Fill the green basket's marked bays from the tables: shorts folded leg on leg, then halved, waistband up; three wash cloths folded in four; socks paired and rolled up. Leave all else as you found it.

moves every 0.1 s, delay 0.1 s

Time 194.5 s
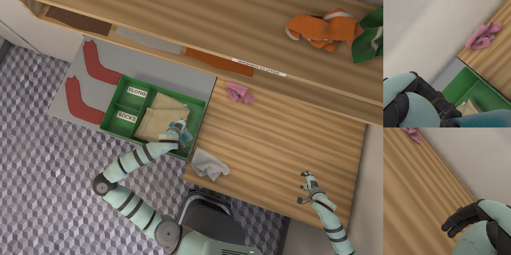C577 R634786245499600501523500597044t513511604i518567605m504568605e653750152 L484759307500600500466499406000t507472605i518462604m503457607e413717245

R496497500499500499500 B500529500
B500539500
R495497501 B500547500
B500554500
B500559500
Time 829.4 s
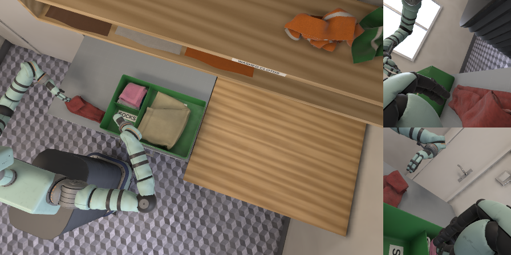C577 R405775323482595525443469576000t510536602i518541605m503542605e446746225 L319797364531595495437525574065t513500604i518422605m503422605e244785337

L495505500500503501500t500493500i500505500m500505500
L494507500499504502500t500494500i500505500m500505500
L494508500499503501500i500505500m500505500
L494508500499503501500t500497500i500502500m500501500
L494508500499504502500t500488499i500508499m500504499
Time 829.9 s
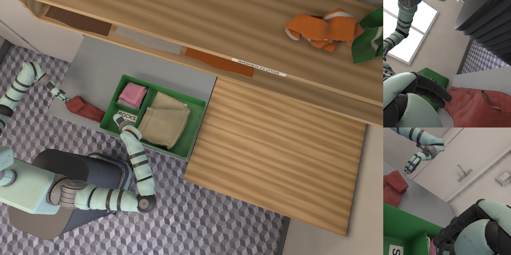C577 R405775323482595525443469576000t510536603i518541605m503542605e446746226 L317800365530595493440524576051t513492604i518428605m503428605e244785337

L495509500499504502500t500497500i500502500m500501500
L496509500499504501500t500502500m500502500
Rt500501499 L497509500499504501500
L498510499499503501500i500499500
L499510499500502501500
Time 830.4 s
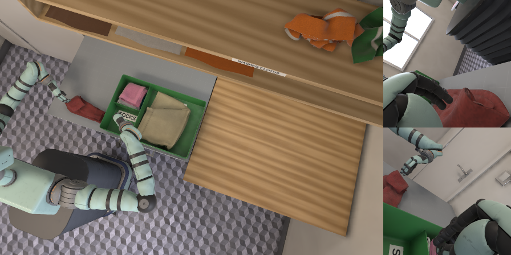C577 R405775323482595525443469576000t510536602i518541605m503542605e446746225 L314807365526596488446525580044t513488604i518432605m504431605e245784338

L499510498
L499510498e505508496
L499509499e506507496
L500509499
L500509498
